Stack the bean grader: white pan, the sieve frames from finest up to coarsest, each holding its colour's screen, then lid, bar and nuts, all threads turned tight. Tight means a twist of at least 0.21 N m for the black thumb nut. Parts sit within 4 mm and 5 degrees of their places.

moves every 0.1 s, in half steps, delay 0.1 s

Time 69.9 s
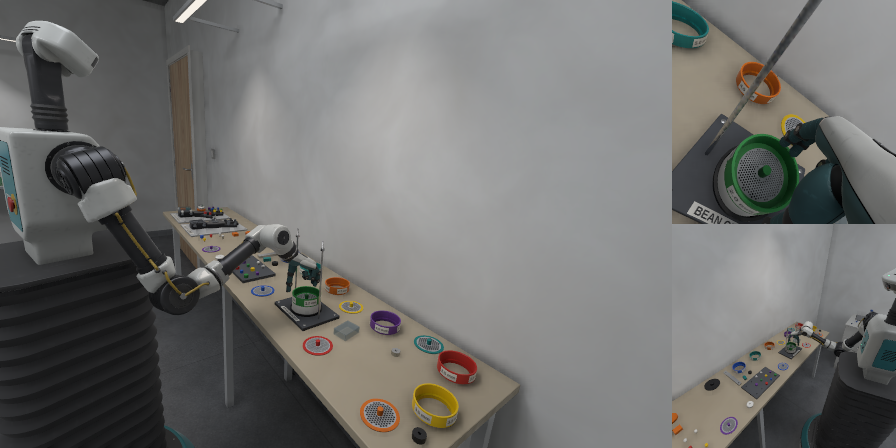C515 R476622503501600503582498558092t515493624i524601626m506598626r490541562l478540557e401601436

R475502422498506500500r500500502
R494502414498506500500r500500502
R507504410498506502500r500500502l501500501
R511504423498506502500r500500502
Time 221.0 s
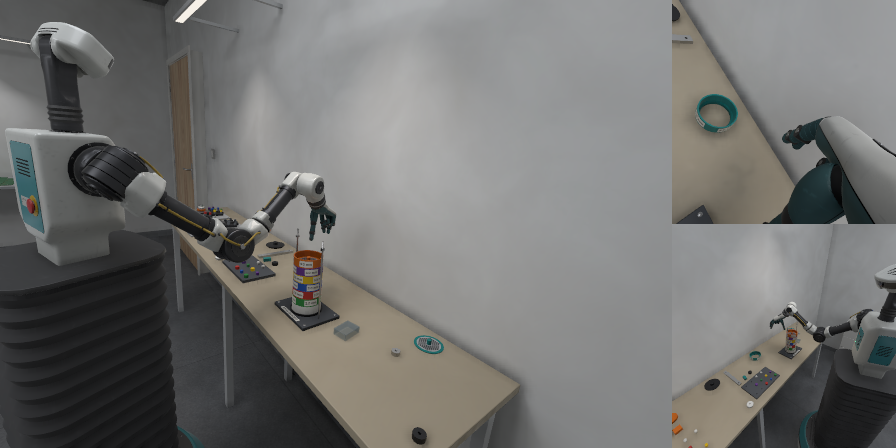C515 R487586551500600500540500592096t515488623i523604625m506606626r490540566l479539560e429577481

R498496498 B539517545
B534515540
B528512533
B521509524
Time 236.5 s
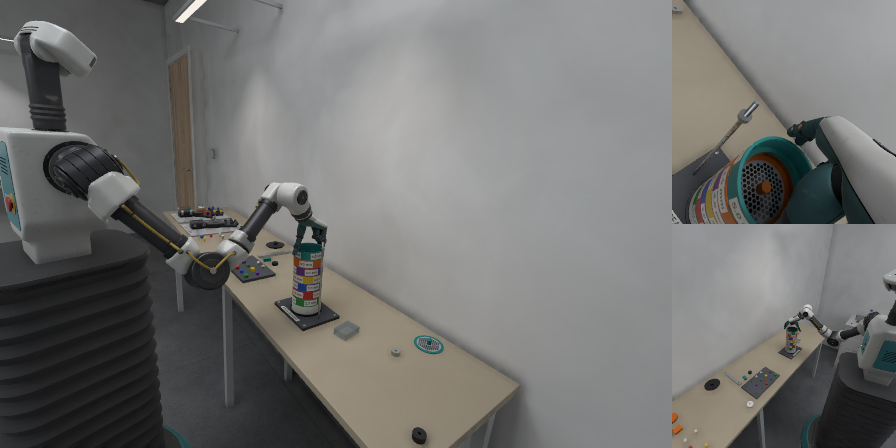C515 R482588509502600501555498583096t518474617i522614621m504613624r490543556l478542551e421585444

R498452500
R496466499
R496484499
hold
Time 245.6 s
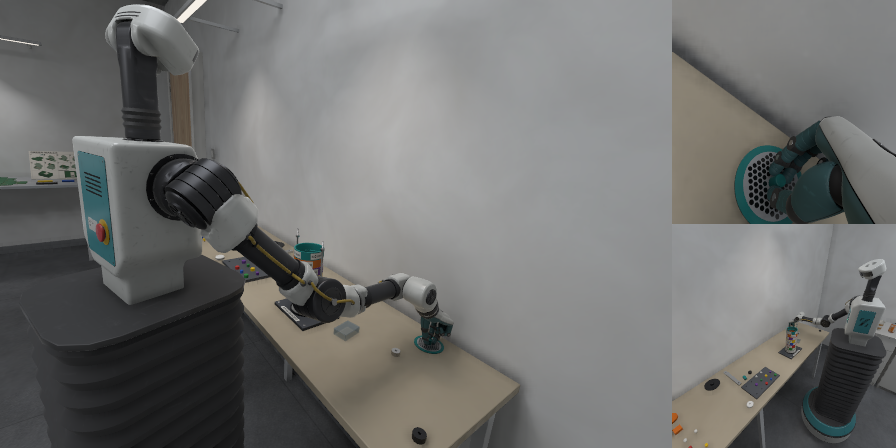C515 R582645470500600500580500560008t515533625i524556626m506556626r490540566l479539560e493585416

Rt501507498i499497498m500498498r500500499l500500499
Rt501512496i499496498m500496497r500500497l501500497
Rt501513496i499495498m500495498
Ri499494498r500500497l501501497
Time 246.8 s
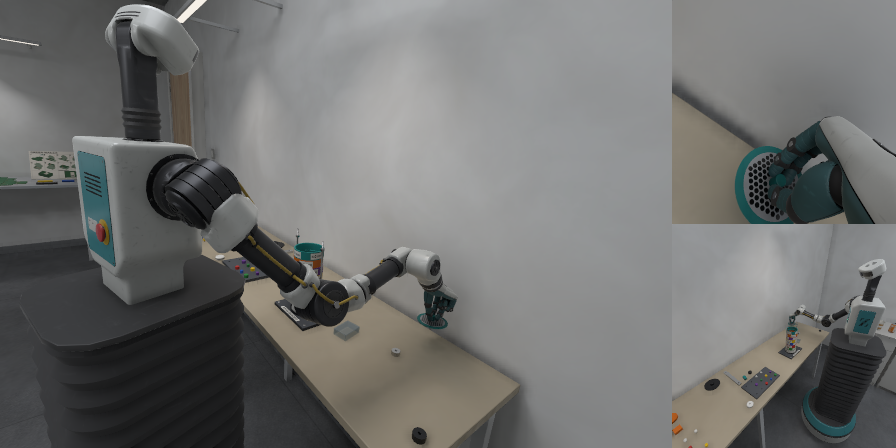C515 R581621470501600500580499560006t515535624i524555626m506555625r490541558l479540553e495585412

R489384504500494502500
R489384504500494502500
R489384504500494500500m500495498r499501499l500501499
R492386503
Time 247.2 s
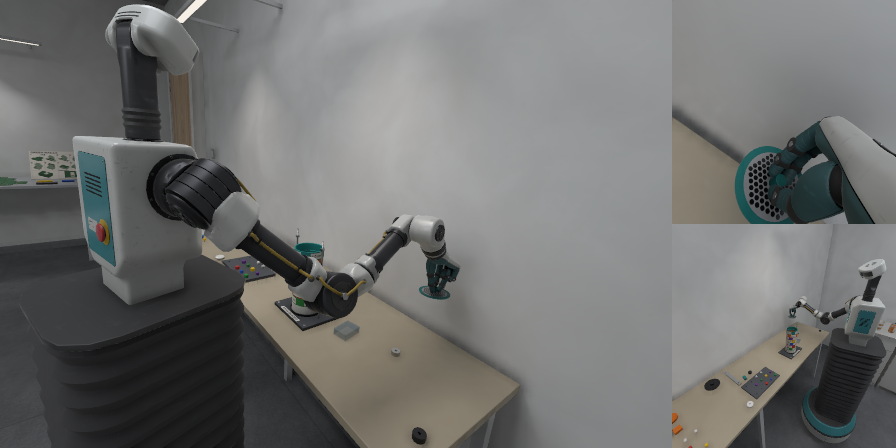C515 R579595471500600500577499564006t515535624i524555626m506555625r490542556l478541551e501579414

R492390503500496500500
R491408505500496502500
R492432503500496500500
R494464501
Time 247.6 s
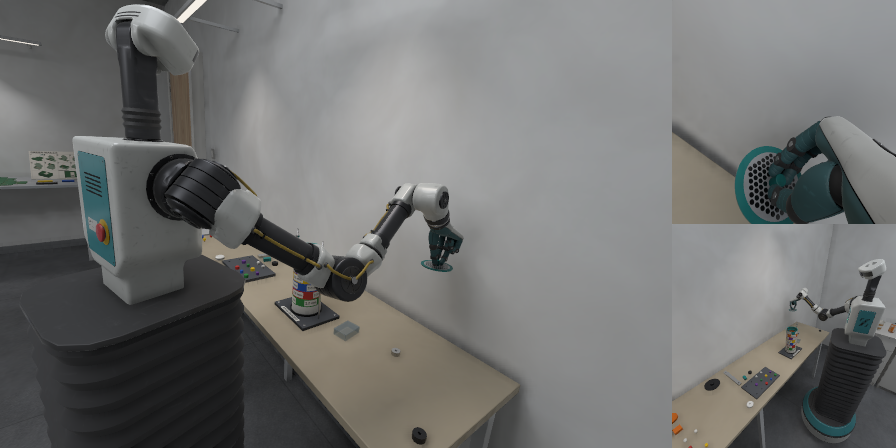C515 R578578472500600500575500566006t515535624i524555626m506555625r490542556l478542551e504573417

R496486499
hold
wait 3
R496496501
hold
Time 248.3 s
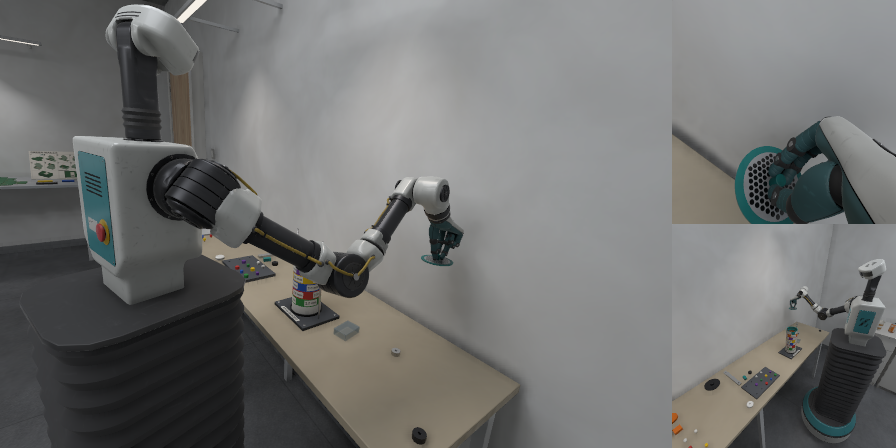C515 R578576472500600500575499566006t515535624i524555626m506555625r490542556l478542551e505571418

hold
hold
B500502500
B499508500
R494496501 B497517500
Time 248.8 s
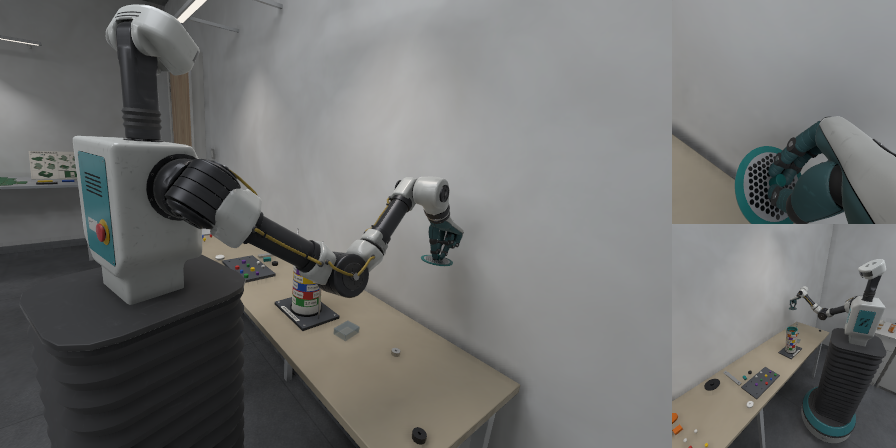C515 R578576472500600500575500566006t515535624i524555626m506555625r490542556l478542551e505571419

B496526500
B495535500
B493542500
B492548501
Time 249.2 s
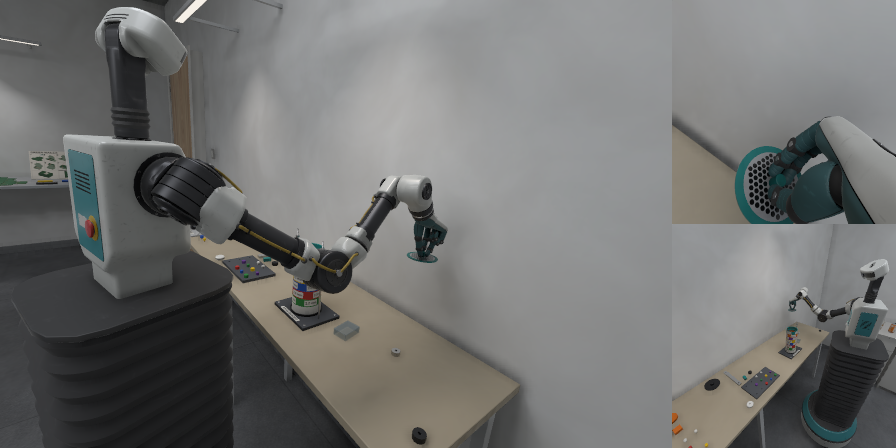C515 R566576479500600500575500566006t515535624i524555626m506555625r490542556l478542551e495571425

B492553501
B491558500
B490560500
B490563501
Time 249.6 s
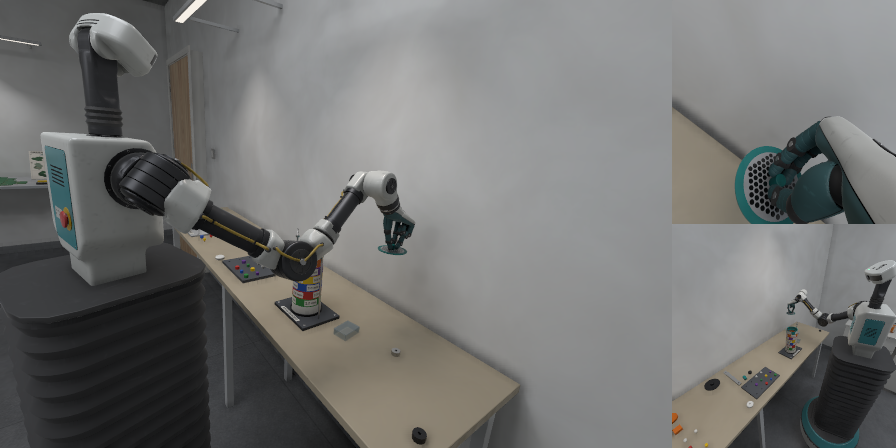C515 R542576492500600500575500566006t515535624i524555626m506555625r490542556l478542551e469571439

B491562501
B491562500
B491559500
B491557500
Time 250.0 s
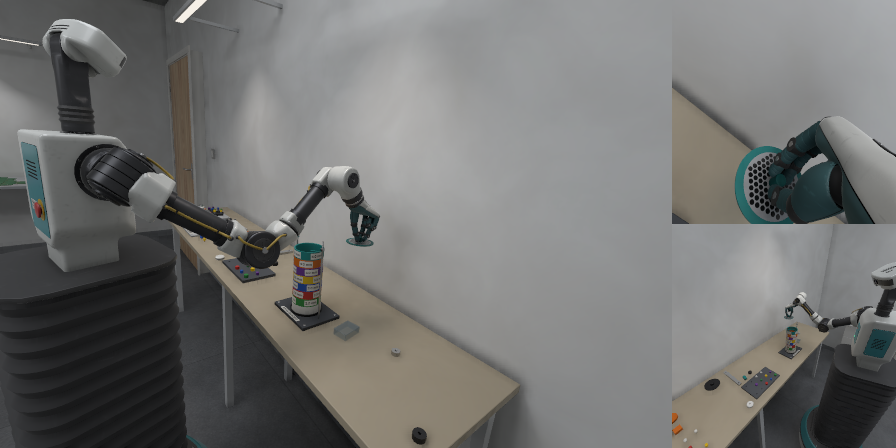C515 R521576505500600500575499566006t515535624i524555626m506555625r490542556l478542551e451571449

B491551501
B492545501
B494538500
B496531500
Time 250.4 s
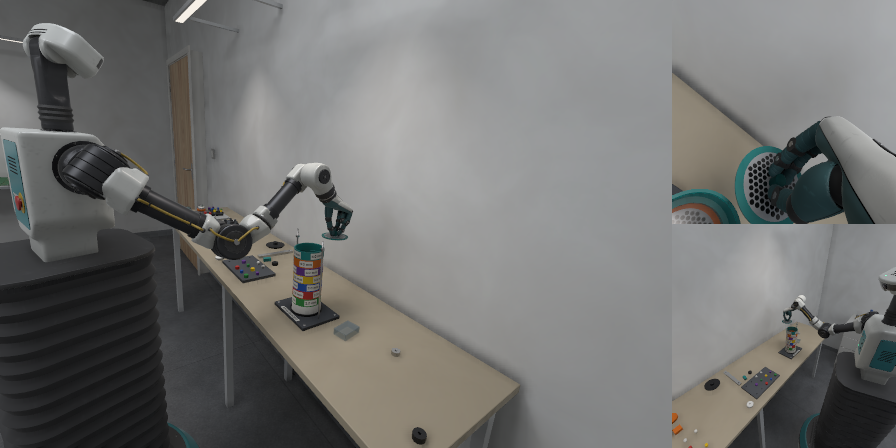C515 R501575515501600500575499566006t515535624i524555626m506555625r490542556l478542551e431571460

B497522500
B498514500
hold
hold
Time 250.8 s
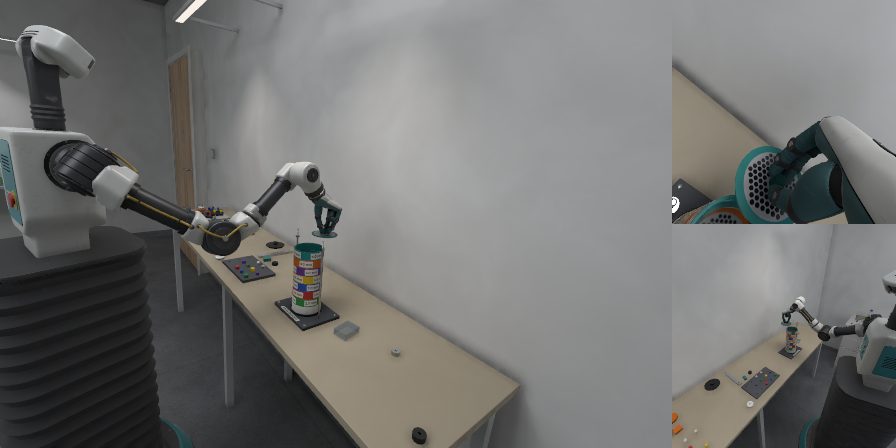C515 R494576520501600500575499566006t515535624i524555626m506555625r490542556l478542551e422571465

hold
hold
hold
hold
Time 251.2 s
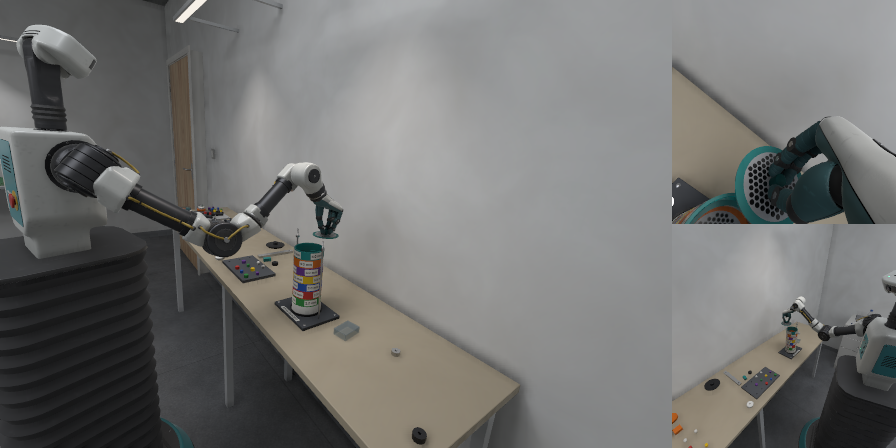C515 R495576519500600500575500566006t515535624i524555626m506555625r490542556l478542551e422571465

hold
hold
hold
R480496483500496500500
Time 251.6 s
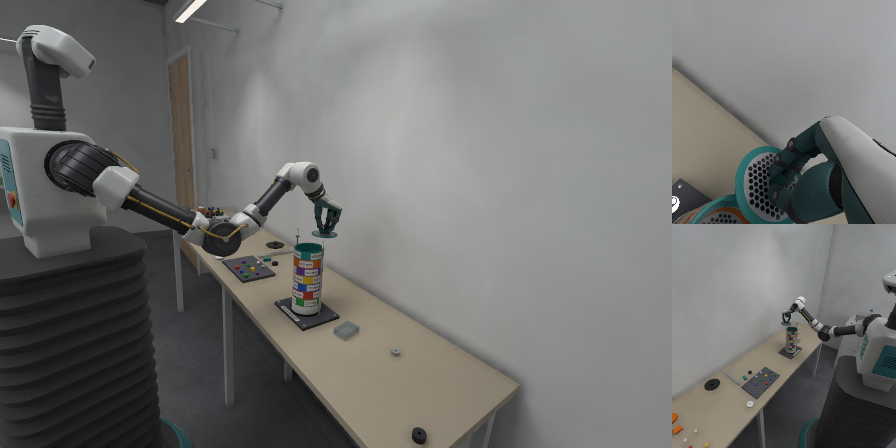C515 R495576519500600500575499566006t515535624i524555626m506555625r490542556l478542551e422571466

R460496468500492500500
R446498456500490500500
R444502453500490500500
R455512463500492502500
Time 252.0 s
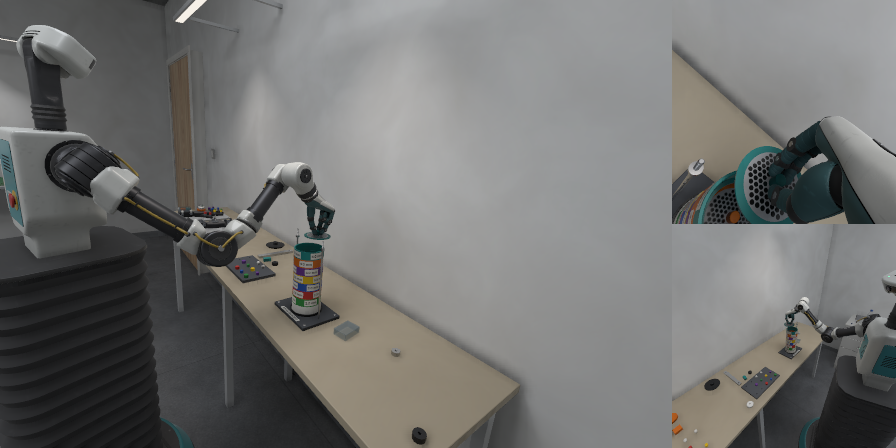C515 R485576512501600500571499571006t515535624i524555626m506555625r490542556l478542551e421578454

R473520480500494502500
R489526492
R496526499
R498514500
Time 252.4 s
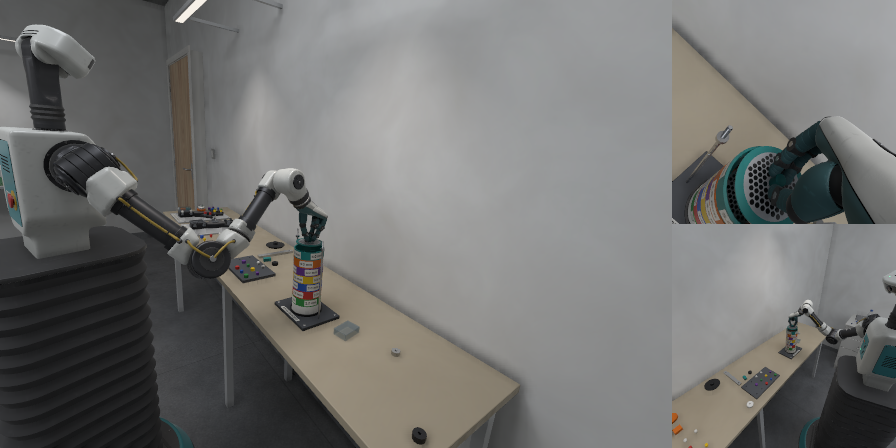C515 R482582509500600500569500573006t515535624i524555626m506555625r490542556l478542551e420581447

R496502499
R496496499
hold
Ri498493497m500495498r500501500
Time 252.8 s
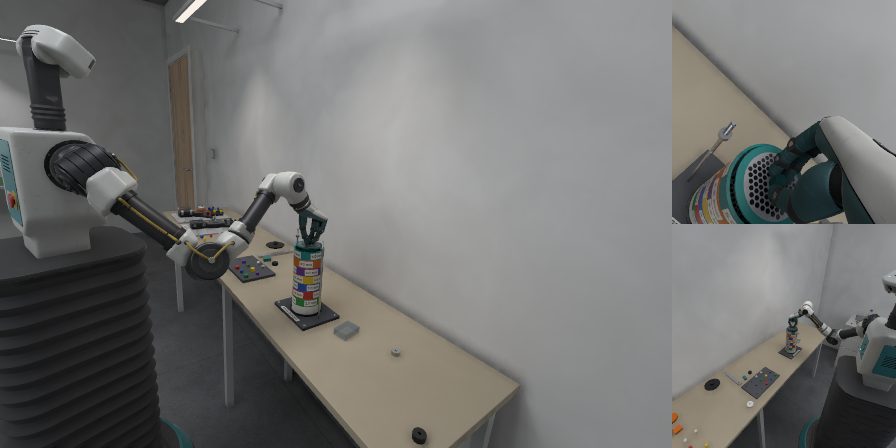C515 R482583509500600500569500573006t515535624i524555626m506555625r490542556l478542551e419581447

hold
R498496502504500499500
R498498500507500497500
R496502497507500497500
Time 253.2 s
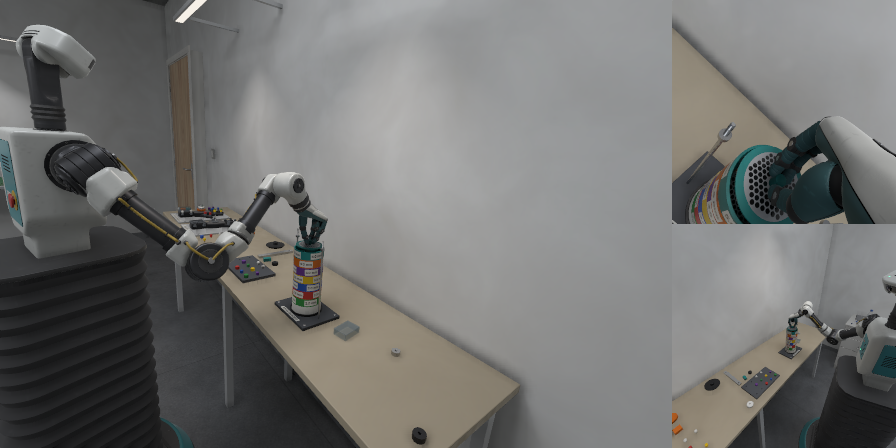C515 R482583509501600503569498573006t515535624i523555626m506555626r490543556l478542551e419581445

R496508499
R496516501
R498524502
R498528500
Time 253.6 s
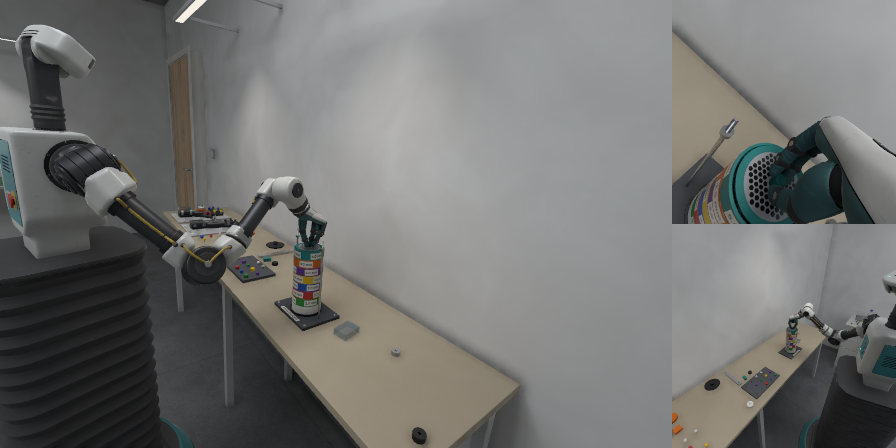C515 R482587509501600504569496573006t515535624i523555626m506555626r490543556l478542551e418583443

R496524499
R496518499
R496510499
hold
